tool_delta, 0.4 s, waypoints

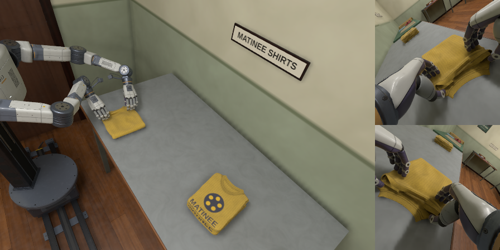R -429 993 1035, 20 98 1, 66 -12 -74, 49, tips 15 15 124, 21 79 126, 4 79 126, -13 79 122, -28 81 109. L -308 991 1121, -9 98 -18, -44 13 89, 48, tips 15 -16 124, 21 -78 125, 4 -79 125, -13 -79 121, -28 -81 109. Base. Camera 1026, 6 71 70, 100 -8 0

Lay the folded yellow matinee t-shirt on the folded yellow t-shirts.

R497498513500500500500t500500500i500500500m500500500r500500500l500501500 L498502514500500500501t500500500i500500500m500500500r500501500l500500500 B500500500
